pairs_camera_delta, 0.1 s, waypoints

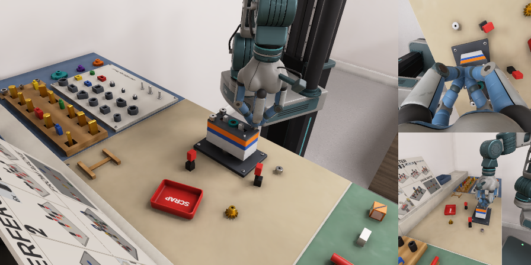R 138 -33 742, -3 80 60, -98 -13 12, 0, tips 0 -9 156, 9 0 156, 0 9 156, -9 0 156. Base. Camera 537, 3 -80 -60

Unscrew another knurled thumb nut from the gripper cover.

position x=+0 y=+4 z=+2 rotation rx=+1.2 ry=-33.9 rz=-25.2 thumb thumb_x=+0 thumb_y=+29 thumb_z=-21 index index_x=-39 index_y=+0 index_z=-35 middle middle_x=+0 middle_y=-41 middle_z=-36 ring ring_x=+41 ring_y=+0 ring_z=-35 | base forward=+1 left=+0 turn_left=+0.0
